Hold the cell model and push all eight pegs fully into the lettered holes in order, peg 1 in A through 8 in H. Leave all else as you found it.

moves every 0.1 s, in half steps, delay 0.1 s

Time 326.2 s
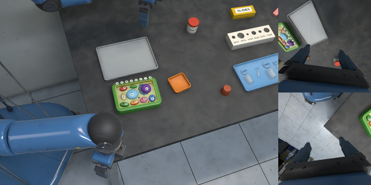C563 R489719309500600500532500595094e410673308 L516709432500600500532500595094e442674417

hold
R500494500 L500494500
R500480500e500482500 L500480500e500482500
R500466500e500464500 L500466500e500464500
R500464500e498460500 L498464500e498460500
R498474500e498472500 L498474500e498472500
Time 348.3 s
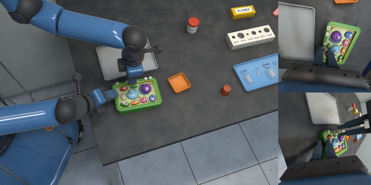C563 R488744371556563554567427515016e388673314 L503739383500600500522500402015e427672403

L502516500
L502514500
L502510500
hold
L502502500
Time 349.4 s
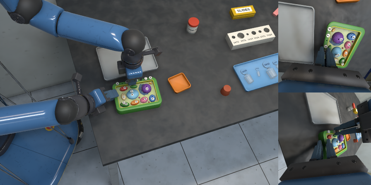C563 R488744371556563554567427515016e388673314 L503743383500600500522500402009e427672403

hold
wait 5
L504494501
L504490501
L504490499
L504490499
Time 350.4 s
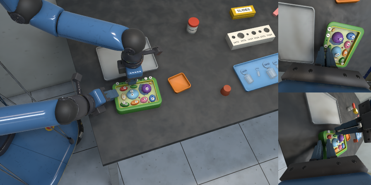C563 R488744371556563554567427515016e388673314 L503742383500600500522500402009e427672403

L504490499
L504492499
hold
L504500501
hold
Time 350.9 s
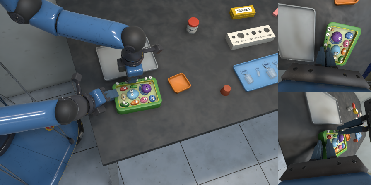C563 R488744371556563554567427515016e388673314 L503739383500600500522500402009e427672403

hold
L502492500
L503482495
L505478481
L508478460
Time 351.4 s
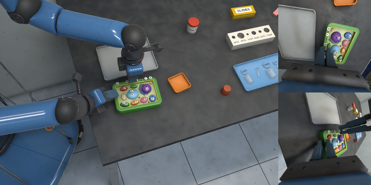C563 R488744371556563554567427515016e388673314 L504736383500600500522500402009e427672403

L510488434
L514500417
L512514431
L507526456
L505524479
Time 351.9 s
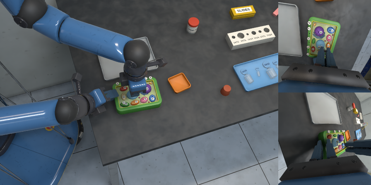C563 R488744371556563554567427515016e388673314 L506735367500600501522501402009e433670397

L503514495
L502510502
L502508502
L502510500
L502510500
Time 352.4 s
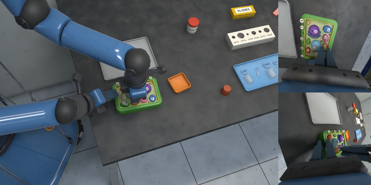C563 R488744371556563554567427515016e388673314 L506739364500600500522500402009e434669396

hold
hold
L502502500
L502496500500502500500
L502496500
L500500500
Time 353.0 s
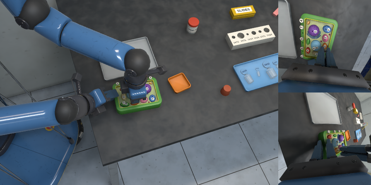C563 R488744371556563554567427515016e388673314 L506739364500600500521500402009e434669396

hold
L502504500
L502508500
L502510500
hold
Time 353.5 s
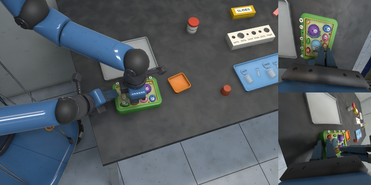C563 R488744371556563554567427515016e388673314 L506739364500600500521500402009e434669396

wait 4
L502504500
hold
L500502500
hold
hold
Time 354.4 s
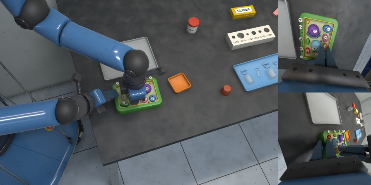C563 R488744371556563554567427515016e388673314 L506740364501600500521500402009e434669396

L502508500
L502514500
L500518500
L500518500
L500516500
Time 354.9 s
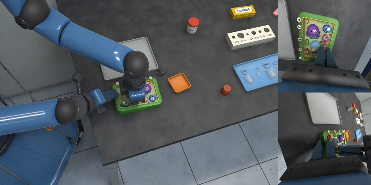C563 R488744371556563554567427515016e388673314 L506742364501600500521500402009e434669396

L502514500
hold
hold
L500508500
L500504500498500502506
